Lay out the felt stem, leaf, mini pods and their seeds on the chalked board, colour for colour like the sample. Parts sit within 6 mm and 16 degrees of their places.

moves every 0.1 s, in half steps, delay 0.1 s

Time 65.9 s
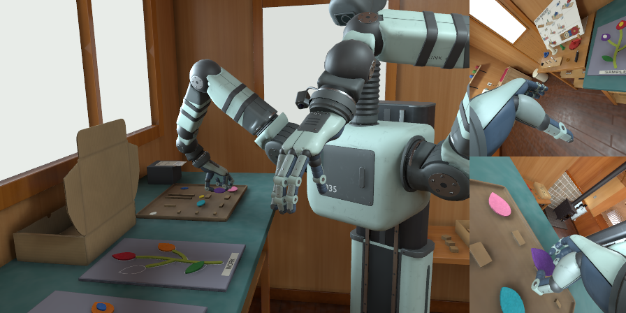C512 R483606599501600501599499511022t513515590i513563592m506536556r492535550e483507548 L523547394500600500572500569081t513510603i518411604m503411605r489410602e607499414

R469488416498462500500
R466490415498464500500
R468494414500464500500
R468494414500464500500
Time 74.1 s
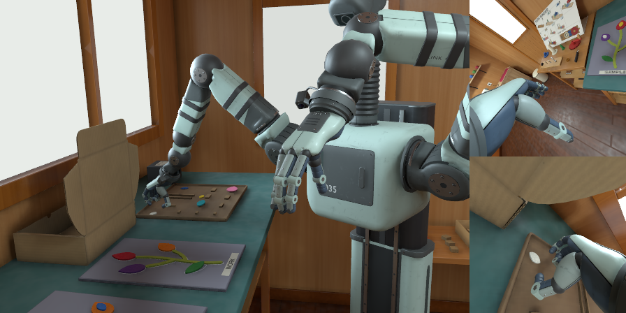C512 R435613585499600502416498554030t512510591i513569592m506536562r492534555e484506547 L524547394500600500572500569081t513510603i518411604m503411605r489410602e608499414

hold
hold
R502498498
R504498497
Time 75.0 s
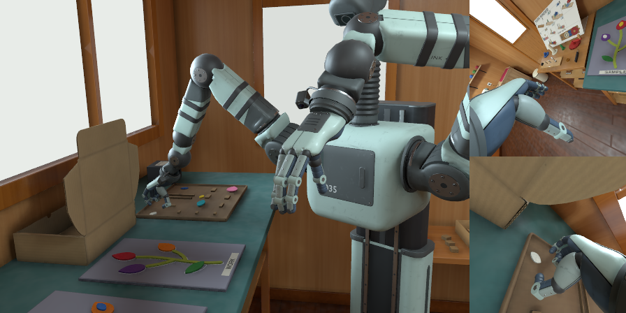C512 R434613584499600502416498554030t512510591i513568592m506536562r492534555e484506547 L523547394500600500572500569081t513510603i518411604m503411605r489410602e608499414

R487514496i500495500
R494518499i501495500
R498518502i501495500
R500514502
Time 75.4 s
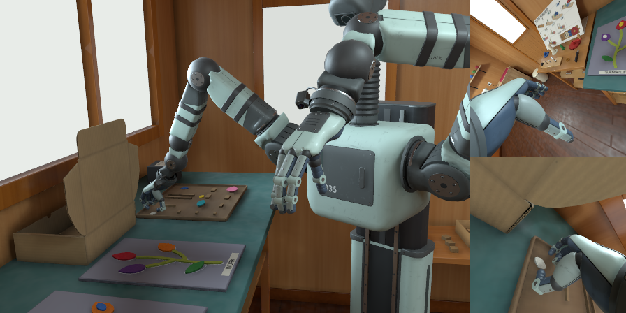C512 R431617583498600501416498555020t513517591i514562592m506536562r492534555e481509548 L523547394500600500572500569081t513510603i518411604m503411605r489410602e608499414

R502510500t500501500
R504506499t501502500
R504502499t501501500i500499500
Rt500502499i500497499m500500499r500500499
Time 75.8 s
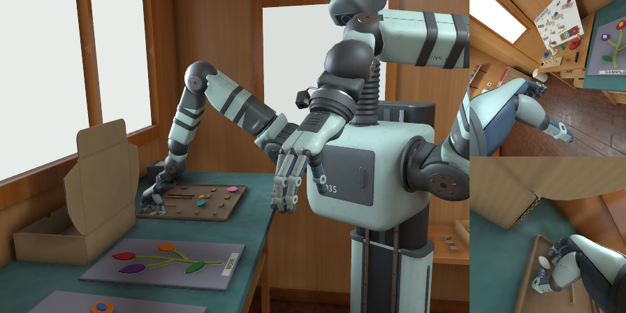C512 R431619583498600501416498555017t514518591i514559592m506536562r492534555e480510548 L523547394500600500572500569081t513510603i518411604m503411605r489410602e608499414

Rt500502499i500496499m500500498r500500497
Rt500502499m500500497
Ri500497500m500500497r500500498
Rt500501500r500500498
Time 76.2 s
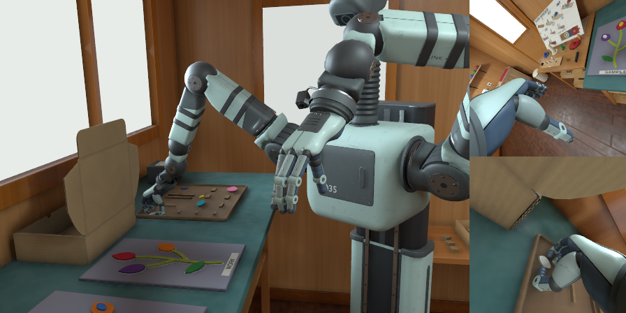C512 R431619583498600501416498555012t514521590i515555591m506536558r492534552e480511548 L523547394500600500572500569081t513510603i518411604m503411605r489410602e608499414

Rt500501500i500498500m500500498r500501498
R502496500t500502500i500498500
R502494500
Rt500502500i500498500
R502494500i500498500
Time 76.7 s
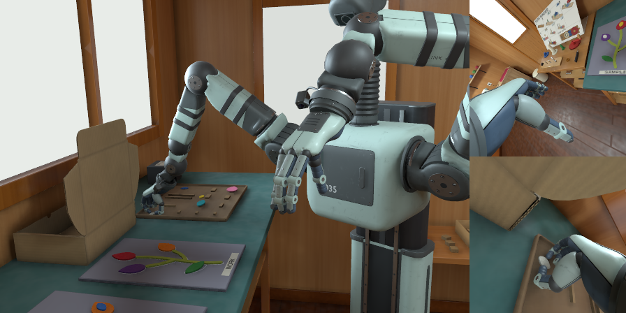C512 R431619583498600501416498555009t514523590i515552591m506536557r492535551e480510548 L523547394500600500572500569081t513510603i518411604m503411605r489410602e608499414

Rt500502501i500498501m500500505r500499505
Rt500504501i500496501
Ri500496501
Rt500501500i500499500
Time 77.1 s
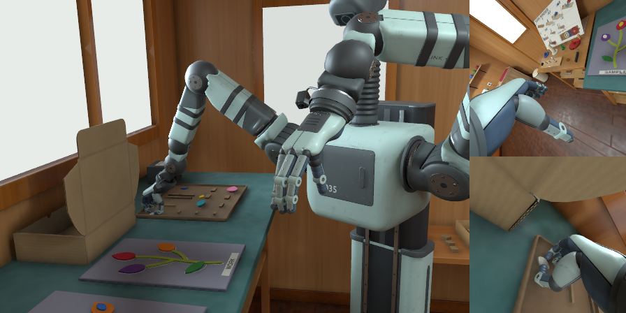C512 R431618583498600501416498555005t514525591i515550592m506536562r492534555e480510548 L523547394500600500572500569081t513510603i518411604m503411605r489410602e608499414

Rt501502498i501498498r500500499
Rm500500498r500500498
Rt501503498i501496498r500500497
R504492499t500503499m500500497
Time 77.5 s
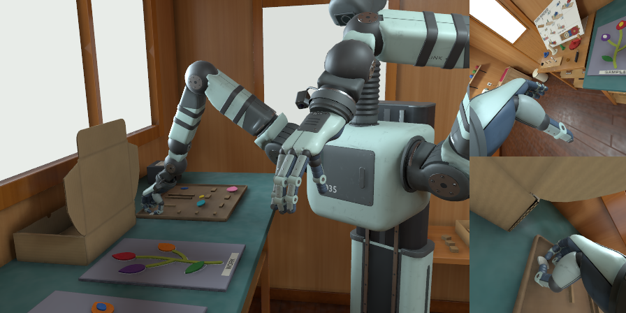C512 R431618583498600501416498555005t515525590i516550592m506536560r492534554e480510548 L523547394500600500572500569081t513510603i518411604m503411605r489410602e608499414

R506484499r500501498
R509476494500502500500m500500498
R516470487500506500500
R526468475500510500500
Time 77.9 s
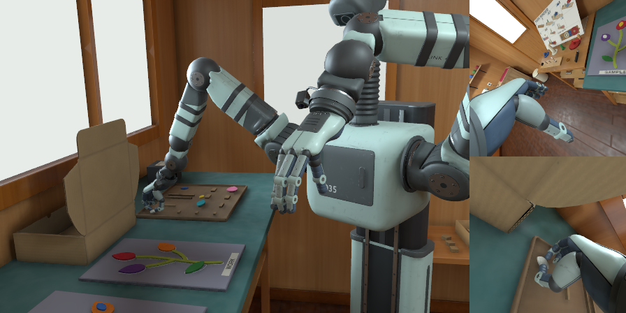C512 R433614582498600501418498557006t515525591i516550592m506536558r492535552e483506545 L523547394500600500572500569081t513510603i518411604m503411605r489410602e608499414

R534470463500512500500
R540472452500516500500
R544476441500520500500
R546480429500522500500
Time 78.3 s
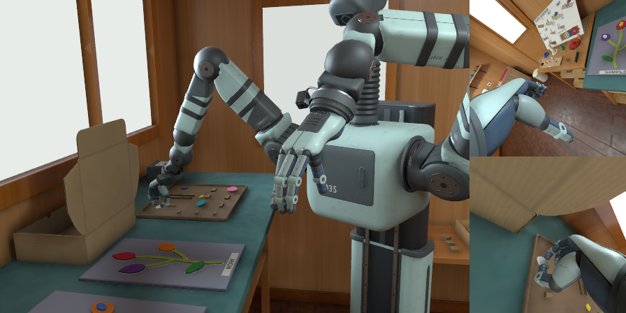C512 R441608572498600501425498566006t515525591i516550592m506536558r492535552e489500533 L524547394500600500572500569081t513510603i518411604m503411605r489410602e607499414

R548484416500524500500
R543486409500524500500
R538490404500524500500
R531492401500522500500
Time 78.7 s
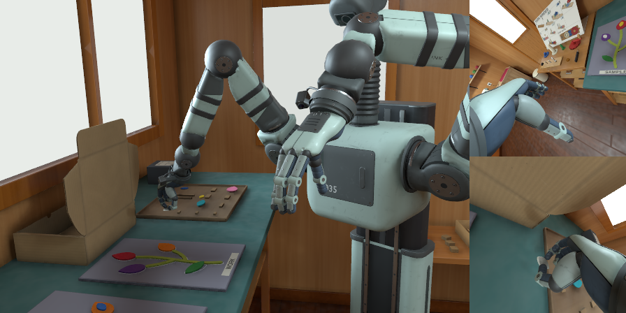C512 R449606554498600501436498577006t515525591i516550592m506536558r492535552e496499517 L524547394500600500572500569081t513510603i518411604m503411605r489410602e607499414

R523494400498522502500
R512498398498522500500
R504500398500520500500
R498500397500518500500e515510473
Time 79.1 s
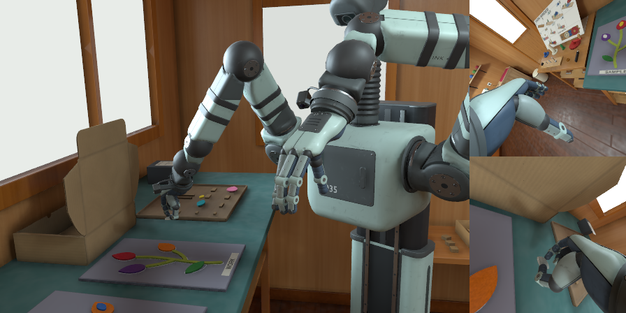C512 R453605529498600502451497587006t515525591i516550592m506536558r492535552e509501497 L524547394500600500572500569081t513510603i518411604m503411605r489410602e608499414

R490500396498516500500e501512482
R480502400498514500500e494522477
R474506401500512500500e480532477
R466510402500510500500
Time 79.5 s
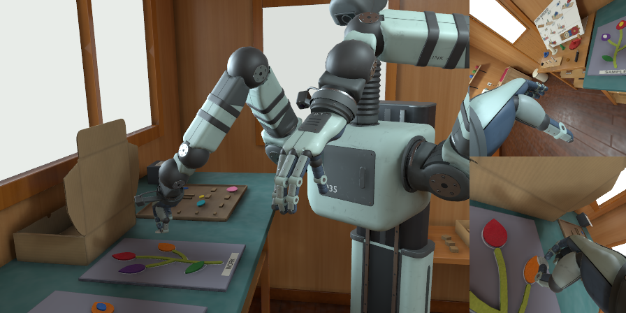C512 R450606506498600502461497592006t515525591i516550592m506536558r492535552e508506492 L524547394500600500572500569081t513510603i518411604m503411605r489410602e608499414

R460512410498510500500
R460516422498508500500
R460518436
R468522457500502500500
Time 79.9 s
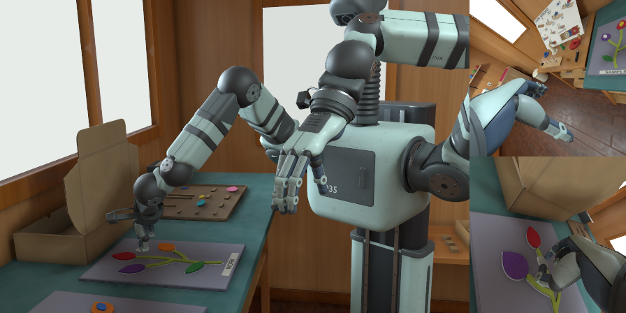C512 R441609488498600502466498594006t515525591i516550592m506536558r492535552e503517485 L524547394500600500572500569081t513510603i518411604m503411605r489410602e608499414

R479524475
R490518490
hold
hold
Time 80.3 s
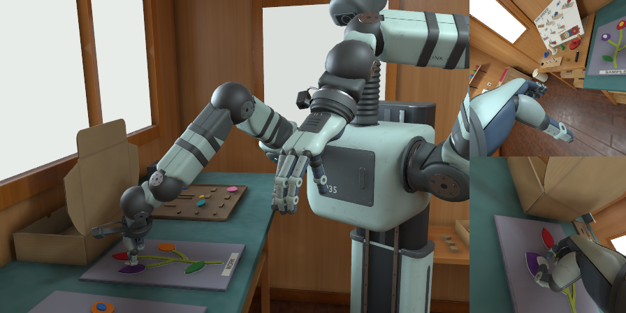C512 R438613484499600502467498594006t515525591i516550592m506536558r492535552e500522483 L524547394500600500572500569081t513510603i518411604m503411605r489410602e608499414

hold
hold
R500500502
R499500504
hold
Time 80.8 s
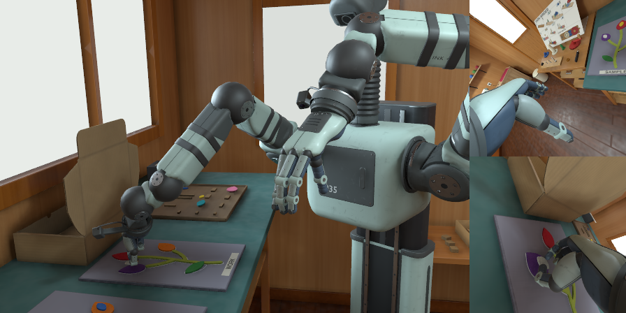C512 R438613484498600502467498594006t515525591i516550592m506536558r492535552e500522483 L524547394500600500572500569081t513510603i518411604m503411605r489410602e608499414

hold
R500500502
R500508502500498500500
R500516502500494500500
R500516502
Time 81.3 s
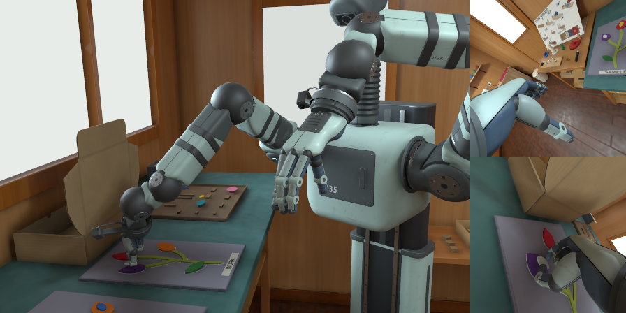C512 R438615484498600502466498594006t515525591i516550592m506536558r492535552e500523483 L524547394500600500572500569081t513510603i518411604m503411605r489410602e608499414

R500510502
hold
hold
hold
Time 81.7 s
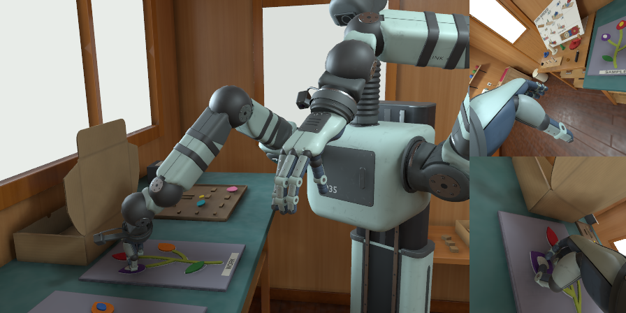C512 R438617484498600502464498593006t515525591i516550592m506536558r492535552e499524483 L524547394500600500572500569081t513510603i518411604m503411605r489410602e608499414

Rt500502499i500498499
R500498502t501500500i500499500
R500496502t500499500i500501500
hold
R502496502t500498500i500503500m500500501
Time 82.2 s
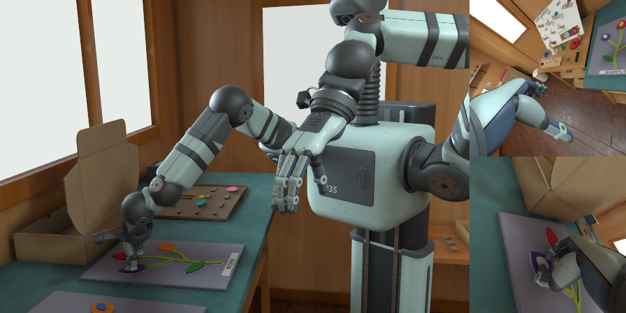C512 R437616484498600502464498593007t515524591i516550592m506536558r492535552e499524483 L524547394500600500572500569081t513510603i518411604m503411605r489410602e608499414

R502494502t499495500i499507500m500500502r500499502
R503490504t499493500i499509500m500500503r500499503
R504484509t498491500i498511500m500500503
R506476523498502498500t498490500i498511499r500500502
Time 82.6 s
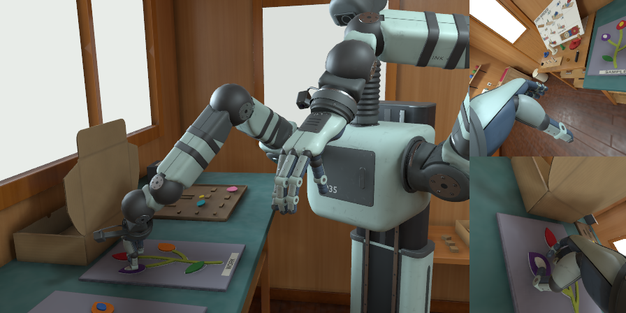C512 R438614485498600502464498593019t514517591i514560592m506536561r492534554e500522484 L524547394500600500572500569081t513510603i518411604m503411605r489410602e608499414

R509472539498504498500t499489503i498511501m500500502
R514472556496508499500t500494502i499507501
R519476572496510499500t500498500
R522480588496510499500
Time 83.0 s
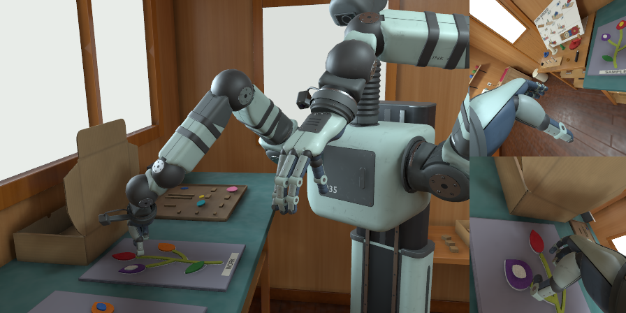C512 R440609496499600499469501595033t513508593i513570593m506536562r492534555e500513491 L524547394500600500572500569081t513510603i518411604m503411605r489410602e608499414

R523482597496510499500
R524486601496512499500
R525490603496512499500
R527492605496512499500
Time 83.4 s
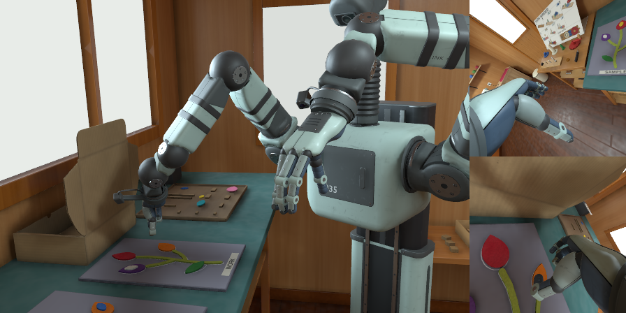C512 R445606518500600495477504597033t513508592i513570593m506536562r492534555e499504503 L524547394500600500572500569081t513510603i518411604m503411605r489410602e608499414

R526494603496512499500e494476548
R526494603496512499500
R526494603496512499500
R525496603496512501500
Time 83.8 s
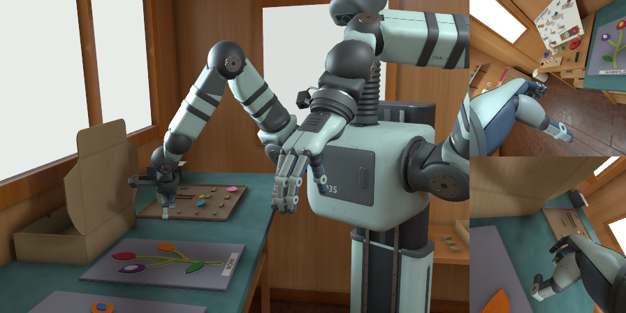C512 R451604541500600492487508599033t513508592i513570593m506536562r492534555e497498515 L524547394500600500572500569081t513510603i518411604m503411605r489410602e608499414

R525498603498512500500
R526498603498510498500
R526498603496510499500
R526498603496512501500
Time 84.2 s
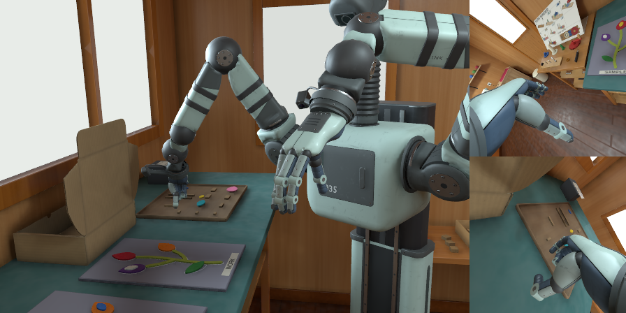C512 R455604561500599489494511599033t513508592i513570593m506536562r492534555e496496525 L524547394500600500572500569081t513510603i518411604m503411605r489410602e608499414

R526500603496512501500e489504541
R526502603496512501500e481512518
R525502603496512501500e475516519
R524502601496512501500e476518535
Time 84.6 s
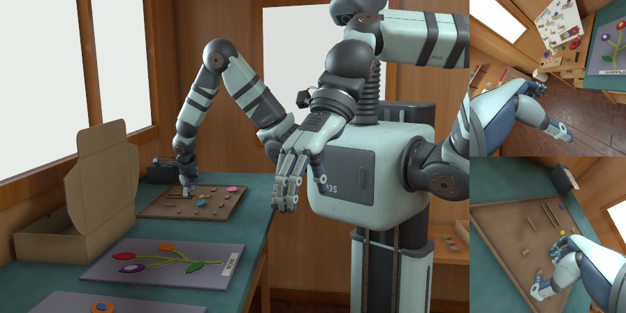C512 R460605584499599486503514599033t513508592i513570593m506536562r492534555e493497535 L524547394500600500572500569081t513510603i518411604m503411605r489410602e608499414

R526504599496512501500e475522543
R524508587496512501500e474524539
R519510572496510501500e481524540
R513514550498508500500
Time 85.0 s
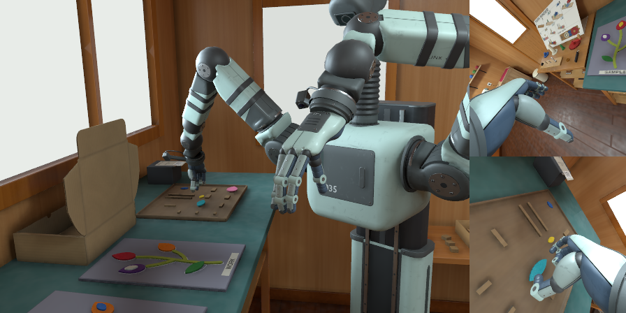C512 R465607606497598482512518598033t513508592i513570593m506536562r492534555e487503547 L523547394500600500572500569081t513510603i518411604m503411605r489410602e608499414

R509516529498506502500
R506510513
hold
hold
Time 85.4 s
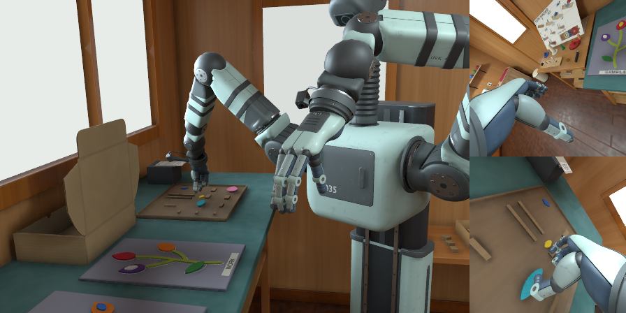C512 R466609610496598481515519597033t513508592i513570593m506536562r492534555e486505551 L523547394500600500572500569081t513510603i518411604m503411605r489410602e607499414

hold
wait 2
R504498499
R504498497
hold
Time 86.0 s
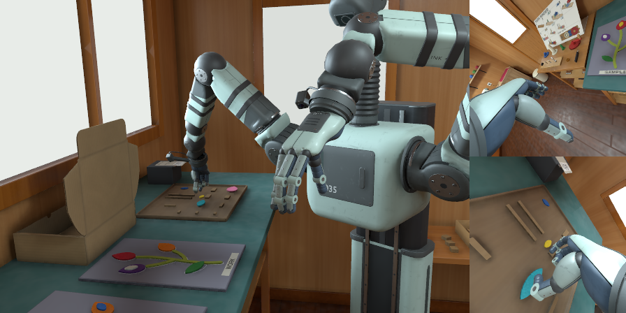C512 R466609609496598481515519597033t513508592i513570593m506536562r492534555e486504551 L523547394500600500572500569081t513510603i518411604m503411605r489410602e607499414

hold
hold
R502502500502502500500t500496504i500504504
R502508500t500493508i500507507
R502510500502500498500t500491511i500510511
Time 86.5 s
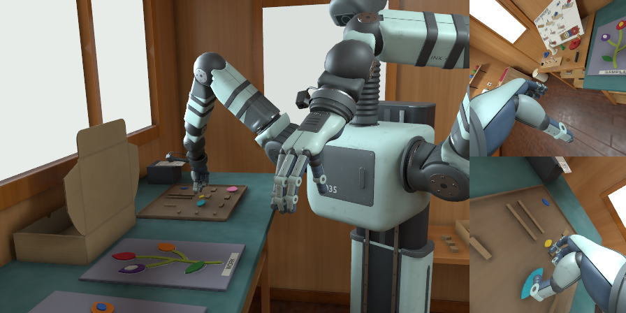C512 R466610609496598482516518597036t513506594i512573596m506536562r492534555e486505550 L524547394500600500572500569081t513510603i518411604m503411605r489410602e607499414

R502508500t501492509i500506509
R502508500t502495504
R502506500t500498501i501500501
R502504500
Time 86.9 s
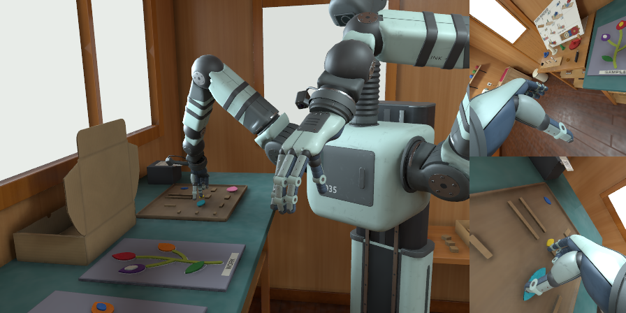C512 R466612609497598483516518597050t514497604i512582606m506536562r492534555e484506551 L523547394500600500572500569081t513510603i518411604m503411605r489410602e607499414

R502504500
R502504500i500501500
hold
R503500504
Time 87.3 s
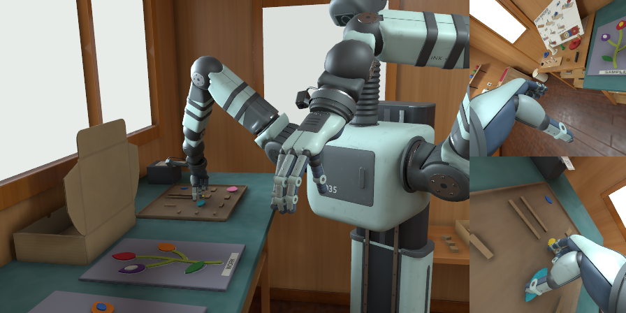C512 R466613609497598483516518597051t513496604i513583606m506536562r492534555e484507551 L523547394500600500572500569081t513510603i518411604m503411605r489410602e607499414

R501500508
R500498512
R498498513
R498498513
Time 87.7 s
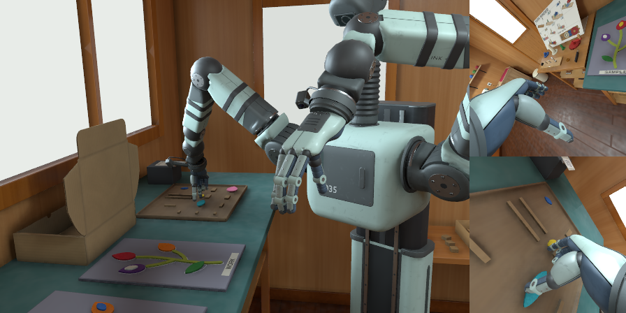C512 R465613611497598482516518597051t513496604i513583606m506536562r492534555e483508553 L523547394500600500572500569081t513510603i518411604m503411605r489410602e607499414

R499498514
R499498514
R499498514
R499498514
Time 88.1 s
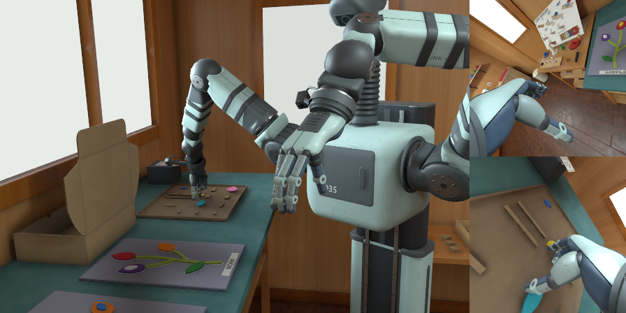C512 R464613614497598483516518597051t513496604i513583606m506536562r492534555e483509555 L523547394500600500572500569081t513510603i518411604m503411605r489410602e607499414

R496498513
R498498511
R499498508
R503496504
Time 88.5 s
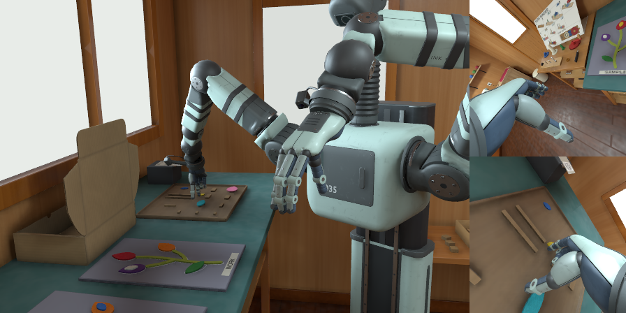C512 R463613617497598483516518597051t513496604i513583606m506536562r492534555e483510556 L523547394500600500572500569081t513510603i518411604m503411605r489410602e607499414

R504492497
R503486495
R504482497
R502480500
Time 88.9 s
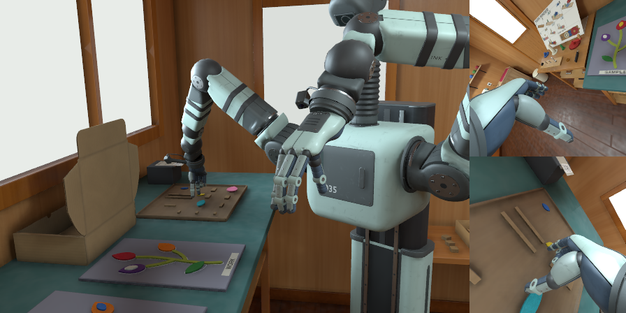C512 R463611616497598483516518597051t513496604i513583606m506536562r492534555e484508555 L523547394500600500572500569081t513510603i518411604m503411605r489410602e607499414

R502482500
hold
hold
hold
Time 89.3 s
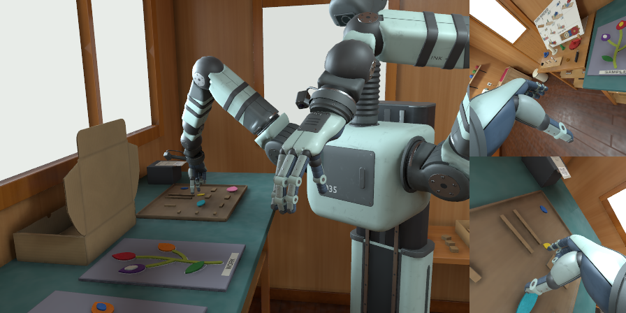C512 R463609616497598483516518597051t513496604i513583606m506536562r492534555e485507554 L523547394500600500572500569081t513510603i518411604m503411605r489410602e607499414

R506496509504494499500t500503498i500498499
R511492518508486501500t500507493i500494495
R517492527512478500500t500510488i500492490
R520494535516474499500t500511488i500491487
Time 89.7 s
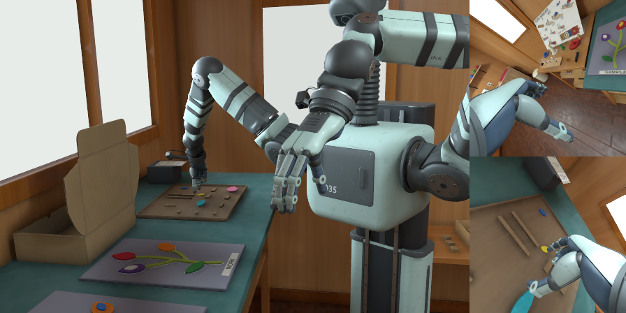C512 R465608620499599488506512599039t513504598i513575601m506536562r492534555e484507554 L523547394500600500572500569081t513510603i518411604m503411605r489410602e607499414

R522500541518470501500t500510492i500491490
R522508541518470501500t501510497i501491496
R517516529514478501500i501491499
R511522516509486503500i500495500
